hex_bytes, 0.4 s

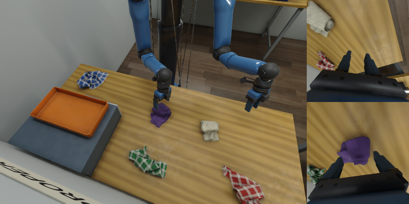R 20 787 494, -6 99 -11, 72 11 69, 91. L 496 714 410, 8 97 -23, 90 3 44, 41. Base. Camera 885, -3 84 54, 100 4 0

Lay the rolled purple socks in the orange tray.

7A583C8F582F8607D30757A98778067E97F6823909800800800
